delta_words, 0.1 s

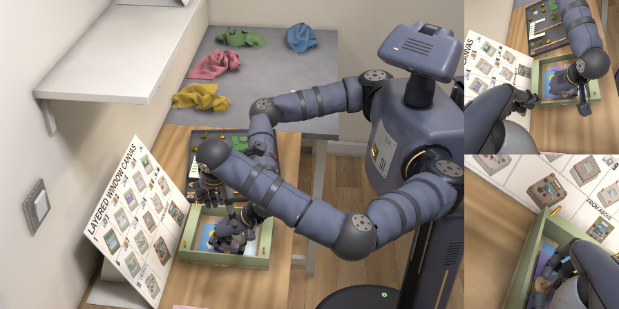R -32 1144 1107, 0 100 -1, -96 0 27, 9, tips 18 29 106, 18 62 108, 6 44 66, -10 41 59, -21 40 54. L -29 853 956, 19 97 -18, 31 -23 -92, 96, tips 15 12 123, 21 -106 124, 4 -106 125, -13 -107 122, -28 -104 102. Base. Camera 1165, -1 59 81, 100 2 0

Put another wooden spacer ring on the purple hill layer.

R down 2 tipaway 0 close 3t499501499i500497498m500500501r500500500l500500500 L right 0 tipaway 0 B500500500
